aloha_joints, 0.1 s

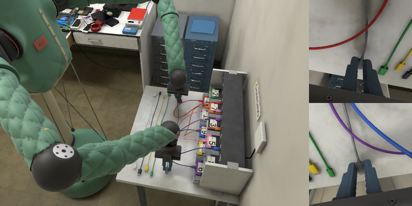R joints 91 39 -125 100 -106 72 -27, 751 -270 34, 3 -31 -95, 100 8 0, 15. L joints 83 34 -112 101 -108 82 -16, 726 168 34, -1 31 -95, -100 -2 0, 11. Torso joints 802. Base. Camera 842 -772 1080, -17 63 -76, 97 23 -3
[1.440, 0.596, -1.962, 1.760, -1.888, 1.435, -0.282, 0.10, 1.596, 0.676, -2.181, 1.751, -1.852, 1.250, -0.473, 0.13, 0.802, 0.000, 0.000, 0.000]

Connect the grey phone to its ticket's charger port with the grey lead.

[1.456, 0.617, -1.977, 1.870, -1.924, 1.450, -0.286, 0.00, 1.623, 0.714, -2.204, 1.867, -1.905, 1.255, -0.475, 0.00, 0.802, 0.000, 0.000, 0.000]
